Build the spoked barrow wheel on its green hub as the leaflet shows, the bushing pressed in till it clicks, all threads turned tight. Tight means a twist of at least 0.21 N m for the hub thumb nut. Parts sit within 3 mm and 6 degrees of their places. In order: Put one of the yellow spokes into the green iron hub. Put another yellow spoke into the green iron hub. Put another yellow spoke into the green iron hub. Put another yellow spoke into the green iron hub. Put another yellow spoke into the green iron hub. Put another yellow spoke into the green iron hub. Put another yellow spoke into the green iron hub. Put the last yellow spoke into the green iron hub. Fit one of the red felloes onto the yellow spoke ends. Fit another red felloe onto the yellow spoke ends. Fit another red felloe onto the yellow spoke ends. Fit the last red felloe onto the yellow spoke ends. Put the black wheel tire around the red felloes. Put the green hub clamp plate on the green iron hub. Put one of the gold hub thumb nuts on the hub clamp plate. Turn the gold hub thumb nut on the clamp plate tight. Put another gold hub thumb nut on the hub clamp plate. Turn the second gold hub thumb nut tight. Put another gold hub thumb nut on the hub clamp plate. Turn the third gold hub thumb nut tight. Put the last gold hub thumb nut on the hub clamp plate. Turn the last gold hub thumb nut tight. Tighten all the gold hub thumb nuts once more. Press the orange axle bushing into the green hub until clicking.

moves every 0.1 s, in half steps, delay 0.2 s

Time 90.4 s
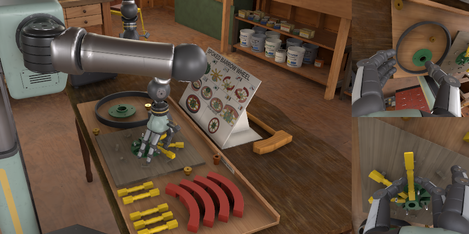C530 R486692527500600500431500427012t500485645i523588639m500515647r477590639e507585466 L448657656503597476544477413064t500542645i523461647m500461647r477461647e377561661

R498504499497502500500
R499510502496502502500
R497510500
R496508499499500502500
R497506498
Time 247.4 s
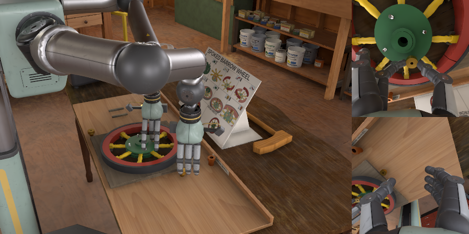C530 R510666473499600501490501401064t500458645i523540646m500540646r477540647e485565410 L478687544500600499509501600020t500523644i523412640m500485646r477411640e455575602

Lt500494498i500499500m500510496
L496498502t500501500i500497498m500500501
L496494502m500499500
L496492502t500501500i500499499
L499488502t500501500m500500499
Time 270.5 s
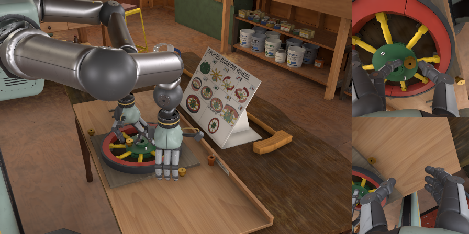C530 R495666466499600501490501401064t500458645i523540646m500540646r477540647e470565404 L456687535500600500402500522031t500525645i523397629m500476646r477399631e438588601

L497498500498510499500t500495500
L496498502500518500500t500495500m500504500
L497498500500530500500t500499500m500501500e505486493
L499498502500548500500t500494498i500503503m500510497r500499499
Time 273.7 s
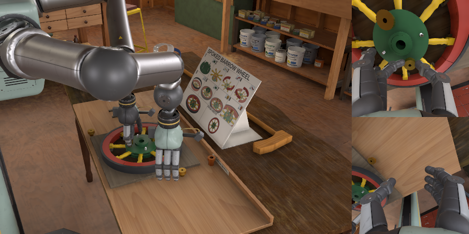C530 R495666466499600501490501401064t500458645i523540646m500540646r477540647e470565404 L457687535500600500497500400020t500519644i523421645m500481646r477422645e442563588

Lt500490496m500516494
L494496501t500498499m500503499
L494494501t500501500m500499500
L494492501
L494486501t500501500
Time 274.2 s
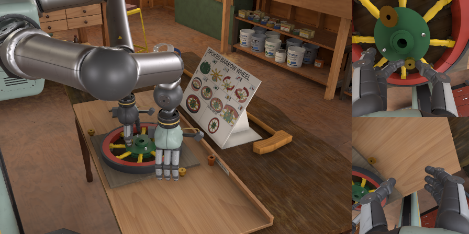C530 R495666466499600501490501401064t500458645i523540646m500540646r477540647e470565404 L457687535500600500498500400023t500520645i523421645m500479647r477422645e442563588

L497480500t500501500m500500499
L499474502t500505500i500497499m500496500r500497499
L499470502500498500500t500507500i500487493m500494500r500487493
L491474506500490500500t500507500i500483489r500486492
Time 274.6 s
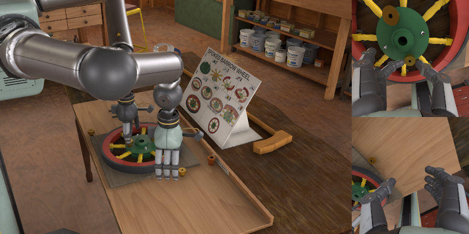C530 R495666466499600501490501401064t500458645i523540646m500540646r477540647e470565404 L456683535500600500498500400025t500521645i523421645m500479646r477422645e442560589

L482480512503480500500i500485490r500486492
L469480522506462502500i500488491r500488492
L456482530509446501500i500492493r500490492
L445490539510432500500i500495495r500492494
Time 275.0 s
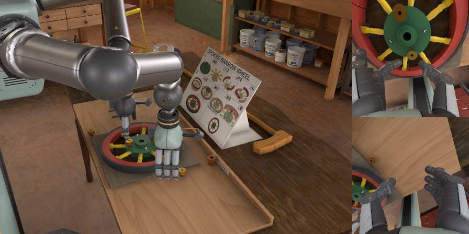C530 R495666466499600501490501401064t500458645i523540646m500540646r477540647e470565404 L453678537499600502514502401036t500528645i523403634m500474646r477406636e440558592

L440496543511424498500i500497497e494506523
L438498546514420498500
L438498546515422496500r500499499
L439500545513422495500
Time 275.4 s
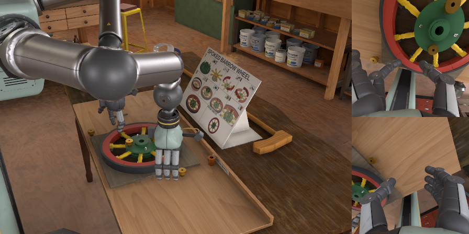C530 R495666466499600501490501401064t500458645i523540646m500540646r477540647e470565404 L439676548496599511569510429037t500528645i523398629m500473646r477398629e439559597

L436500545515420493500
L438500546516420492500e496510512
L438502546517422490500
L440510543516426487500
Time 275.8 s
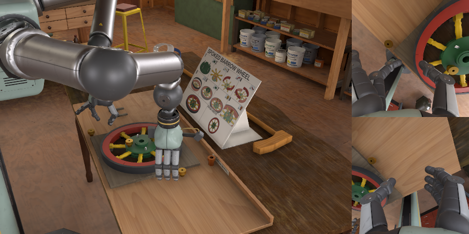C530 R495666466499600501490501401064t500458645i523540646m500540646r477540647e470565404 L427677557494598518596511475037t500528645i523398629m500473646r477398629e438562602

L445522539516430487500
L457538533513444489500
L469550522507462493500
L481548513505480496500
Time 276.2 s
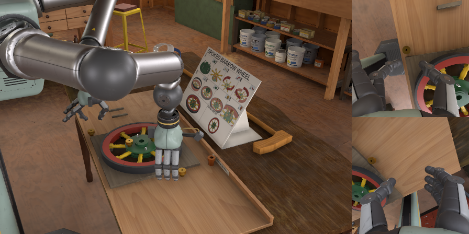C530 R495666466499600501490501401064t500458645i523540646m500540646r477540647e470565404 L416682565491597525597502525037t500528645i523398629m500473646r477397629e438569604

L492540504
L497522500
L497508500500500500500
hold
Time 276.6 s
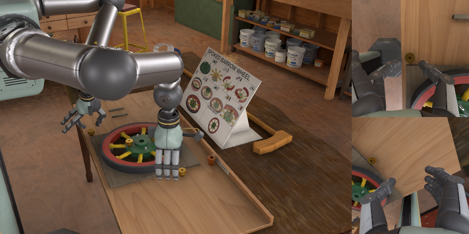C530 R495666466499600501490501401064t500458645i523540646m500540646r477540647e470565404 L414690567491596526594500534037t500528645i523398629m500473646r477397629e438577603

hold
hold
L495512507
L492526511e498516503
L491530509
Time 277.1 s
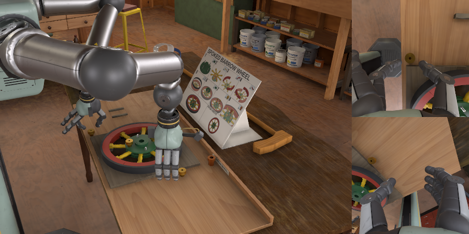C530 R495666466499600501490501401064t500458645i523540646m500540646r477540647e470565404 L414691567491596526594500534037t500528645i523398629m500473646r477397629e438578603

L496526502
L497516500
hold
hold
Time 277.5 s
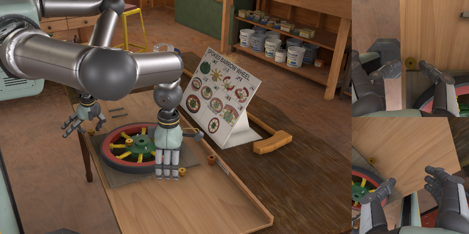C530 R495666466499600501490501401064t500458645i523540646m500540646r477540647e470565404 L413697568490596526594500534037t500528645i523398629m500473646r477397629e438582603

hold
Lt500497500m500503500
Lt500495500m500504500
Lm500504500
Lt500496500m500504500
Lt500496500m500504500
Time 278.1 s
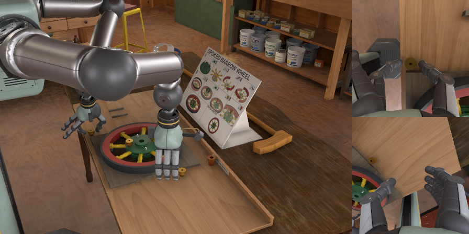C530 R495666466499600501490501401064t500458645i523540646m500540646r477540647e470565404 L413697568491596526594500534032t500525645i523398629m500476646r477397629e438582603

Lt500496500m500504500
Lt500496500m500504500
Lt500499500m500501500
Lt500496499i500501502m500506498r500502502
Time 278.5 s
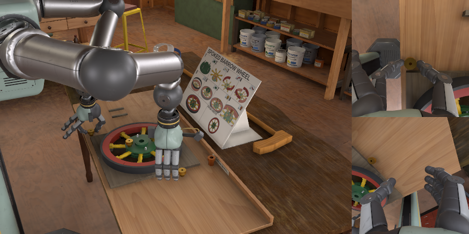C530 R495666466499600501490501401064t500458645i523540646m500540646r477540647e470565404 L413697568491596526594500534025t500522645i523398629m500479646r477397629e438582603

Lt500493497i500504504m500513495r500506505
Lt500490496i500506505m500516494
Li500508506r500506505
L497490500t500490497i500508506m500515495r500506505
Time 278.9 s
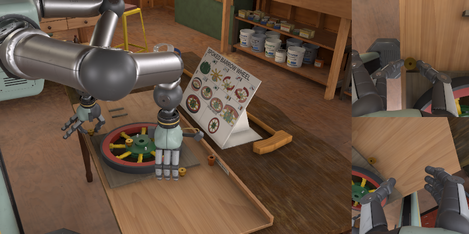C530 R495666466499600501490501401064t500458645i523540646m500540646r477540647e470565404 L413697568491596526594500534022t500521645i523399631m500481646r477400632e438582603

L497476500i500505504r500506505
L501450498r500507505
L507422497r500506504
L526412491
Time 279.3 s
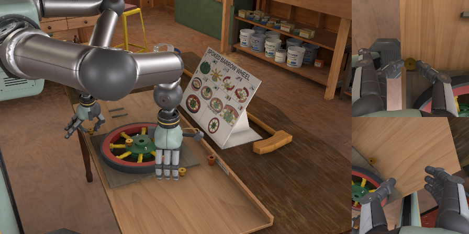C530 R495666466499600501490501401064t500458645i523540646m500540646r477540647e470565404 L413694568490596526594500534021t500520644i523411640m500481646r477407637e438577604

L553420481500498500500i500501500r500504502
L580444471e499442487
L605474462500496500500i500501501m500516494r500504502e508468471
L620492455500496500500i500504502r500505502e515488454
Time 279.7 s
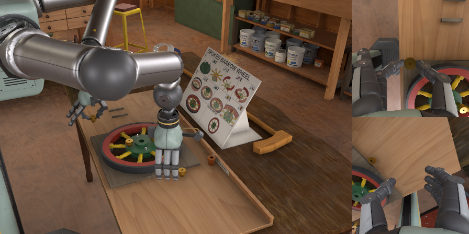C530 R495666466499600501490501401064t500458645i523540646m500540646r477540647e470565404 L422676565491596526594500534021t500520644i523412640m500481646r477413641e437562603

L622498456500496500500e518500447
L612506459500496497500i500503502r500505502e518510447
L599518465500496497500i500503502r500504502e518520439
L570528474
